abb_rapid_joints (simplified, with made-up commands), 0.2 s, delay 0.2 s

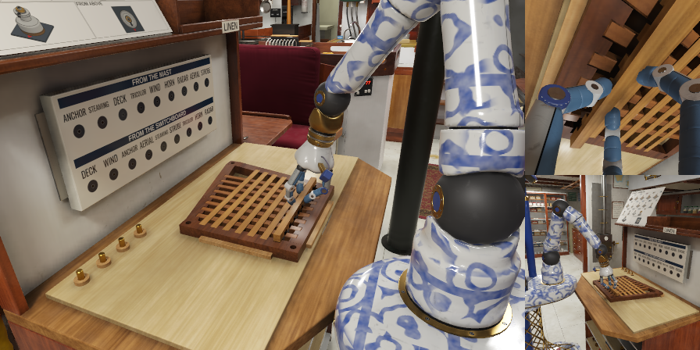R joints 73 19 35 128 -7 26 -36, 377 -233 57, 22 -1 -97, 97 2 22, 35, tips 0 -9 145, 29 18 146, -29 17 146. Torso joints 549. Base. Camera 153 517 487, 36 -83 -43, -92 -39 -2
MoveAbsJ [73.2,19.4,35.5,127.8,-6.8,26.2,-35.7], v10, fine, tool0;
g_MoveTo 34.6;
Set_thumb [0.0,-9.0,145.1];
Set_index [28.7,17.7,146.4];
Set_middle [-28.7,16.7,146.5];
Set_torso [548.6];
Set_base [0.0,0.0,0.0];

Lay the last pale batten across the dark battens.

MoveAbsJ [73.7,21.0,35.6,127.8,-6.3,25.4,-36.5], v40, fine, tool0;
g_MoveTo 19.5;
Set_thumb [0.0,3.1,138.1];
Set_index [24.8,8.7,144.4];
Set_middle [-24.9,7.6,144.4];
Set_base [0.0,-0.1,0.0];
